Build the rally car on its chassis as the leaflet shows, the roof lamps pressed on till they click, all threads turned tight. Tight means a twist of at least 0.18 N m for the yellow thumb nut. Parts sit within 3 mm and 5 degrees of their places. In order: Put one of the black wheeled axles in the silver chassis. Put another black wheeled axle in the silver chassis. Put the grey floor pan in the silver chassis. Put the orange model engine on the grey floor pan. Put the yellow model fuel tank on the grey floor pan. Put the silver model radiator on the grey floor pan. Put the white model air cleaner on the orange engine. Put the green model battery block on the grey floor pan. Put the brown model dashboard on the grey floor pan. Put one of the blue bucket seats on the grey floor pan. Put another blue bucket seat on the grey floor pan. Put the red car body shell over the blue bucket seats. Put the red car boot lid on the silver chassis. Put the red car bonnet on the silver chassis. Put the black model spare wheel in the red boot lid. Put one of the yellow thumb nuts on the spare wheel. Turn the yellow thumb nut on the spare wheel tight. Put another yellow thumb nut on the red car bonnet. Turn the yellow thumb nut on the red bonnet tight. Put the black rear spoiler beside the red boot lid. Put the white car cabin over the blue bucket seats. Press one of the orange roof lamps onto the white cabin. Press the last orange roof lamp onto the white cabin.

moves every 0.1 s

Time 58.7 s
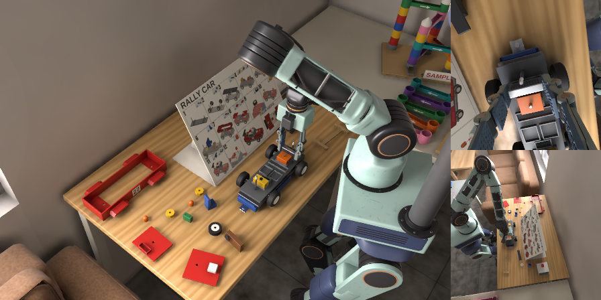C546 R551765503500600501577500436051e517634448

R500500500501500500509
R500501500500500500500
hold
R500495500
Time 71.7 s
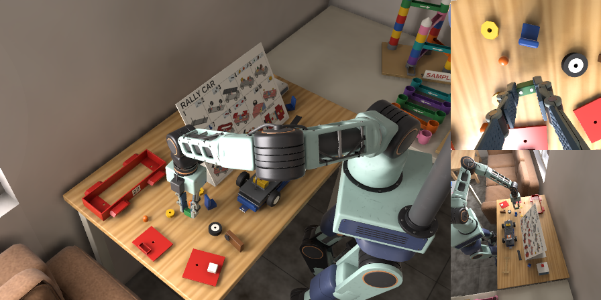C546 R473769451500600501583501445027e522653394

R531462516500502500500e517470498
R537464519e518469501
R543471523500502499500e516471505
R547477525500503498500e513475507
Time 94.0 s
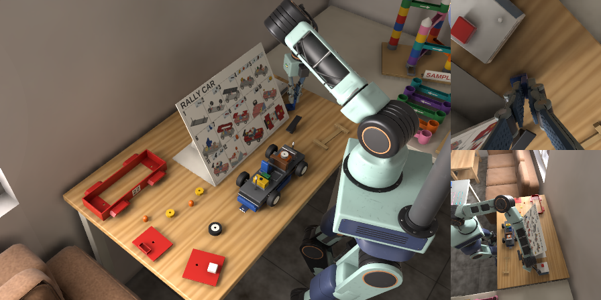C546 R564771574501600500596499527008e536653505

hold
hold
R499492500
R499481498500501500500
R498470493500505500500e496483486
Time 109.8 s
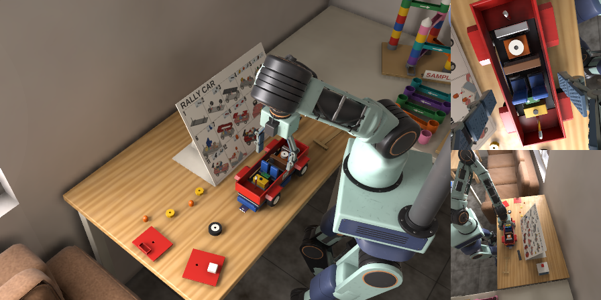C546 R536754486500600501576501435100e523632416

R472479481500500500487e520495466
R461485473
R455491468500501499488
R452497466
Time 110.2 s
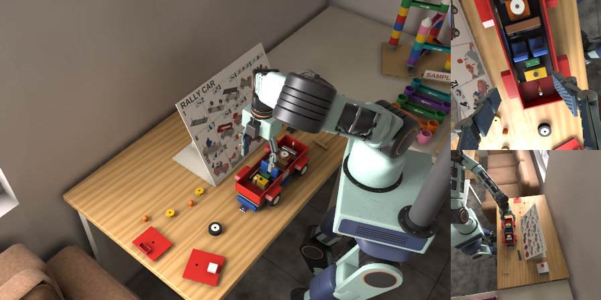C546 R520747475500600501576501435081e531631400

R453504467500500500489e506515474
R453509467e502518478
R454512467499501501489e499519483
R454513467e498519486
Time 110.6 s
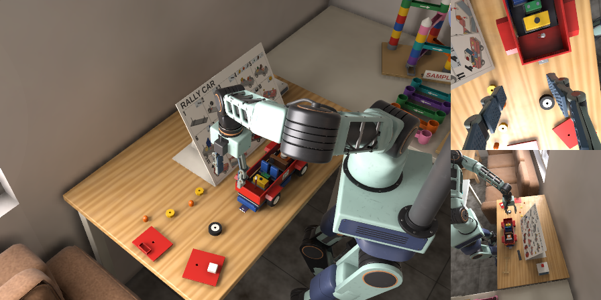C546 R499750461501600501575500434064e532639390

R453514467499501501489e496519489
R453513467e495520491
R454513468
R453513467
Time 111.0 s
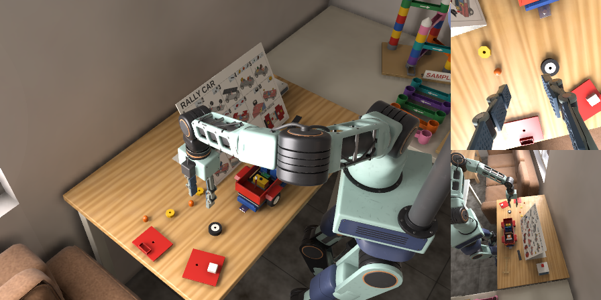C546 R479755448501600501575500434054e530649386

R452513467
R454512469500501501500e489524499
R454513468e488526501
R454514468499501502500e486526505
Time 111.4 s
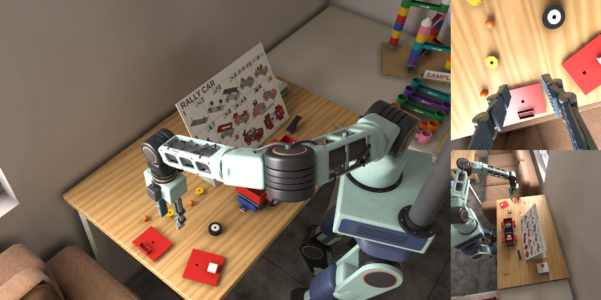C546 R458761433501600502574500433054e525660386

R459515473
R466515478
R475514485
R485512491
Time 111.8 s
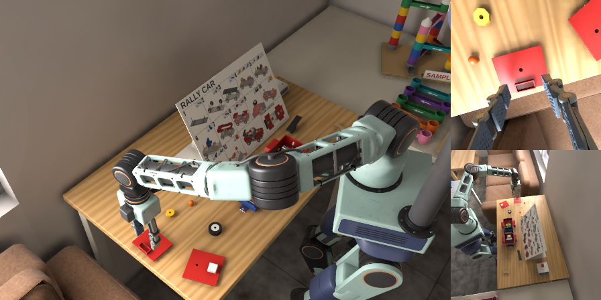C546 R443767424501600502574500433054e519669390

R492509496
R497504500
hold
hold
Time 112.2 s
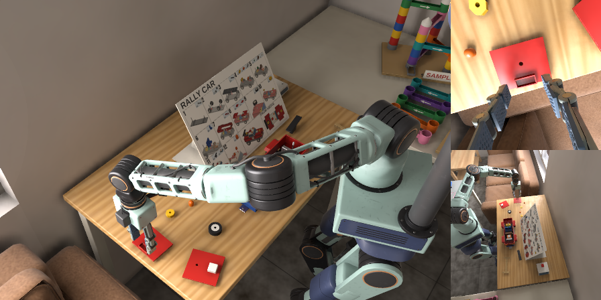C546 R441770422500600501574501433054e518671391

hold
R500508500
R500515501
R500516501
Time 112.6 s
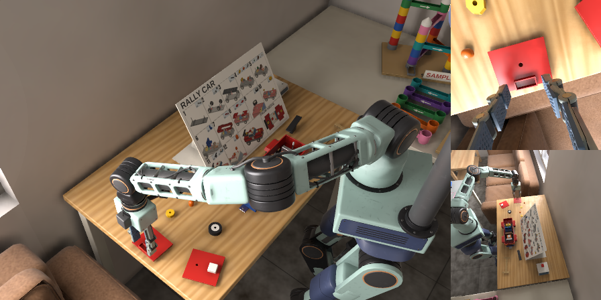C546 R441773423500600501574501433054e518673391

R500512500
hold
R500501500
R500500500500501500477
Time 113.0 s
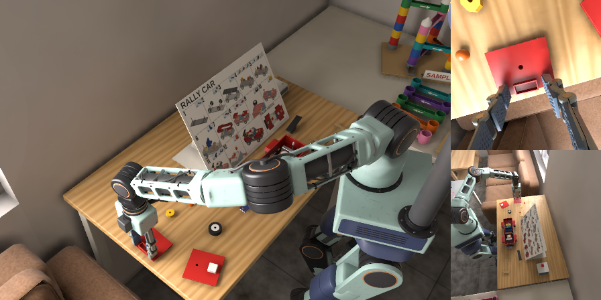C546 R441776423500600501574501433054e517674391

R500500500
hold
hold
hold
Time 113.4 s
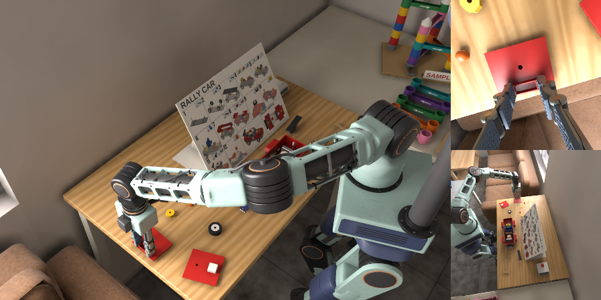C546 R441776423500600501573501432036e517674391

hold
R500500500500500500492
hold
hold
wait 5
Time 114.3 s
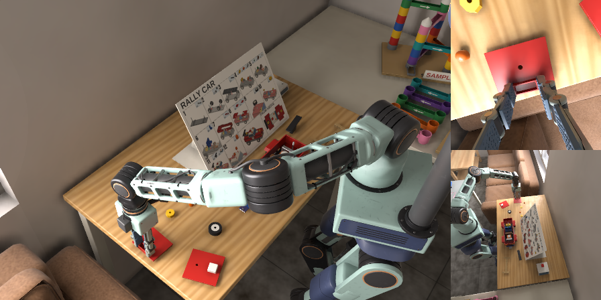C546 R441776423500600501573501432036e517674391

R501491501e503497497
R505481503e506490494
R519475510500499500500
R533475518
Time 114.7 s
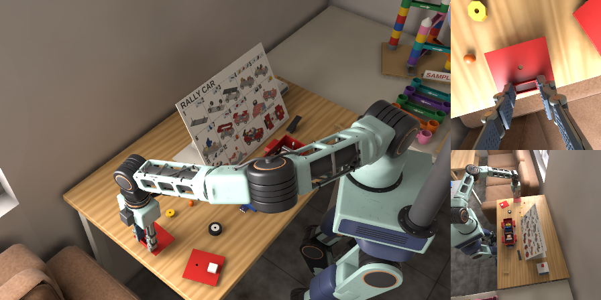C546 R445769425499600501574501432036e520669389

R543476523
R548478527501499499500e520469489
R550480528e519473491
R552480529500499498500e518472495
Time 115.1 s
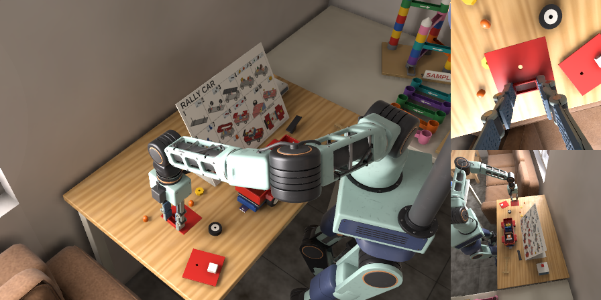C546 R465759435498600501574502433036e529655384

R550481528500499498500e516473499
R550481529e516473501
R552480530501499499500e516473503
R550480529e514474505
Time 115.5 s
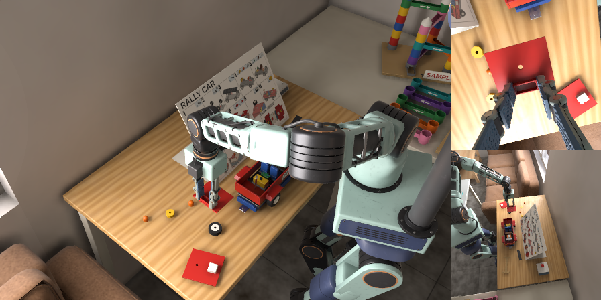C546 R488751447499600500575501434036e536642384

R550481529500499499500e512476507
R549484528
R545491525501499499500
R536499521
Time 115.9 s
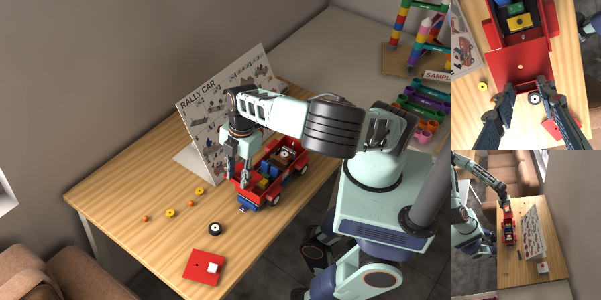C546 R509744458498600500576501435036e541631388

R524505515
R513507509
R505505504
R502502501
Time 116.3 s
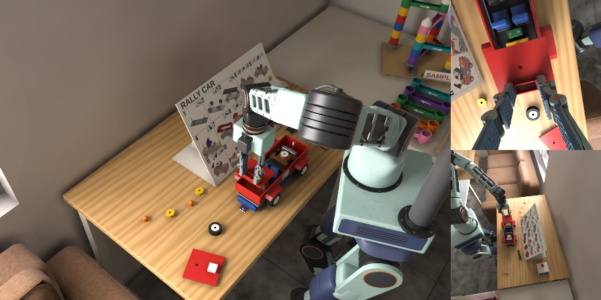C546 R516747462499600501576501435036e539630391

hold
hold
R500504500
R500508500499499499500
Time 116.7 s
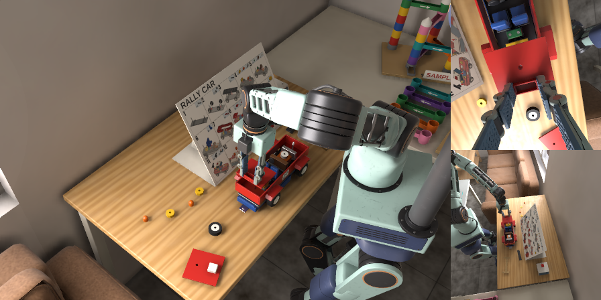C546 R516747462499600501576501435036e539631391

R500508500
R500508500500500500500
R500511500e494508498
R500514500
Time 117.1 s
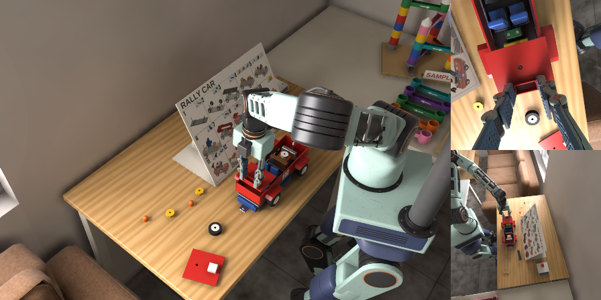C546 R516752462500600500577500436036e536633392

R500513500
R500511500
R500508500
R500506500
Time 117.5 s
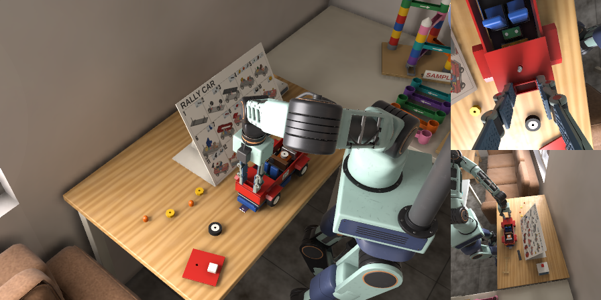C546 R516757462500600500577500436036e533636393

hold
R500501500
hold
hold
R500500500500500500510
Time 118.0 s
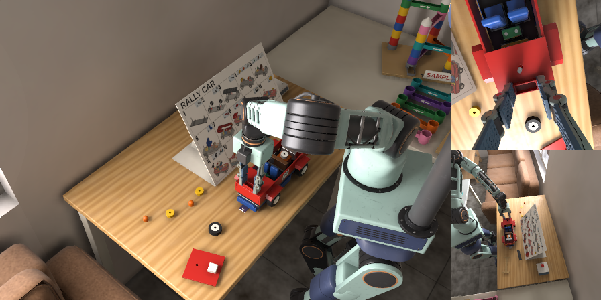C546 R516757462500600500577500436036e533636393

R500500500500500500509
hold
hold
R500496500
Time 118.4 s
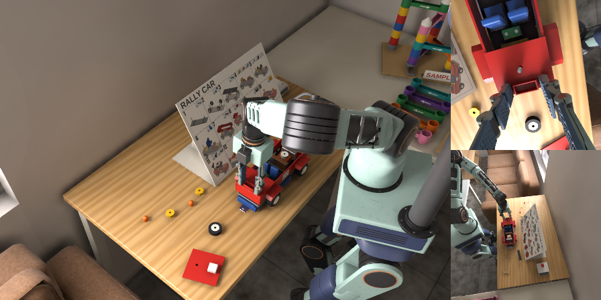C546 R516757462500600500577500436045e533636393

R500488500
R496484492500498500500
R489485478500495500500e522495481
R483493464500493500497
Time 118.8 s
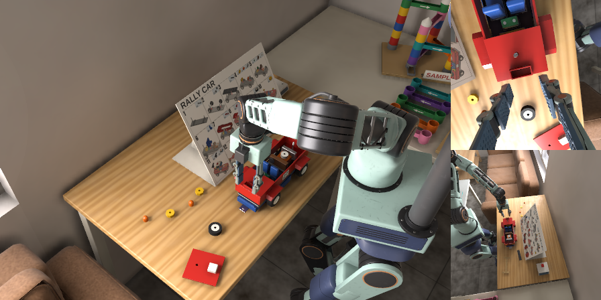C546 R513751456500600500580501439045e539633389

R479503455500491500500
R478510452500490500496e520509476
R478513451500490500500e517513477
R478515451500490500500e514514480
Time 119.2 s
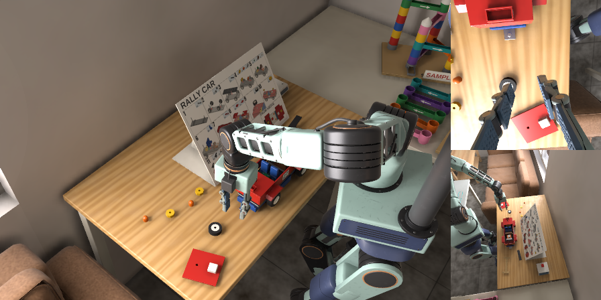C546 R503756435500600501588500452041e548637378

R478515452500491500500e511513484
R478516452499491501500e509514486
R479516455499491501500e506515487
R481516459499491501500e503516489
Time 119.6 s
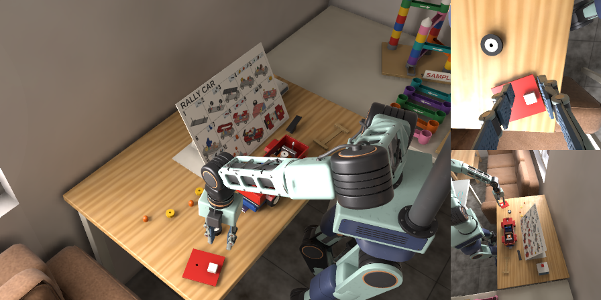C546 R493763415500600501594501465041e552644371

R485516468499493500500
R490515478499495500500
R493513487
R497508494
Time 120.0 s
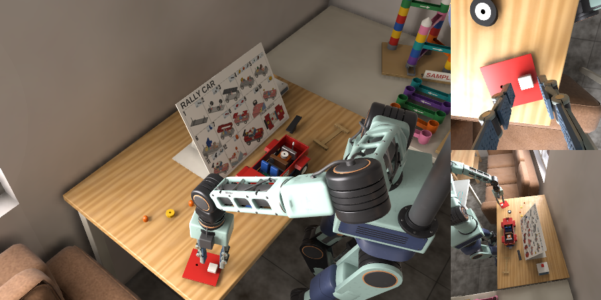C546 R489769407500600501595500470041e551649368

R499503498
hold
hold
hold
R500509500
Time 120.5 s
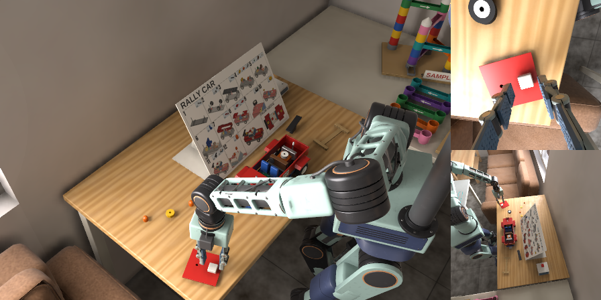C546 R489769407500600501595500470041e551650368

R500517500
R500517501
R500513501500499501500
R500507500
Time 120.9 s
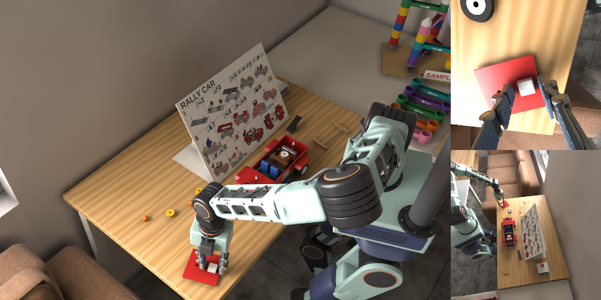C546 R489776407499600501596501471041e548653368

R500502500500500500500e502504497
hold
hold
hold
R501500500500500500477
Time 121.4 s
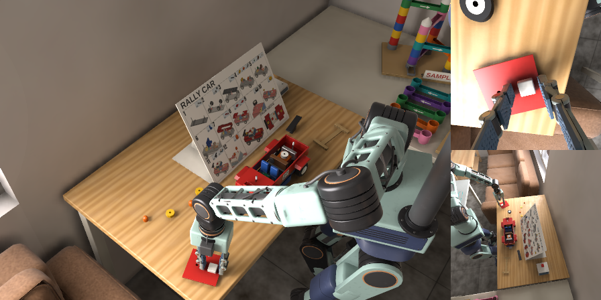C546 R488776407499600501596501471041e548654368

hold
hold
hold
hold
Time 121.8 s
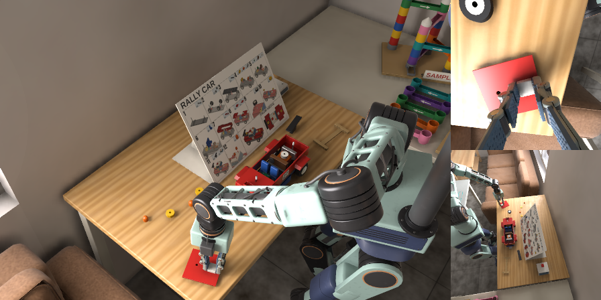C546 R489776407499600501596501471023e549654368

hold
R500500500500500500493
hold
hold
R500500500500500500504
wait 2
